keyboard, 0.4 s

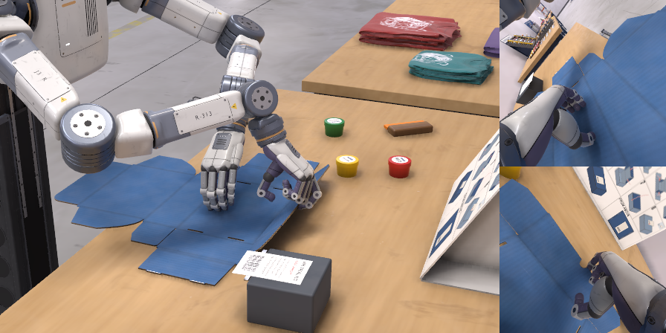R 67 727 1436, -23 96 -14, 96 21 -17, 29, tips 16 17 106, 16 78 108, 6 44 75, -10 40 67, -21 39 60. L -64 753 1527, 9 99 -6, 38 2 92, 54, tips 14 -10 124, 21 -79 125, 4 -80 126, -12 -81 122, -28 -83 109. Base. Camera 1571, 0 41 91, 100 0 0

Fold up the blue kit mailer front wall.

R> a38 r10 s7 i6 q8 l7 x2 index 1 -2 -1 L> x15 thumb 0 -3 0
